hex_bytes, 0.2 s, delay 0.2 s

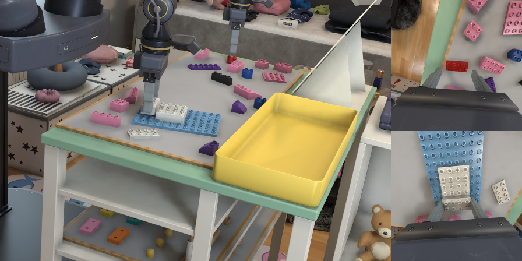R -44 501 1410, 0 100 0, -11 0 -99, 63. L 176 488 1974, 0 100 0, -8 0 -100, 74. Base. Camera 545, 4 37 93, 99 -12 0

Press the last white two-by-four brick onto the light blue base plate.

80781980E80080080084E80080080080080080054A800800800
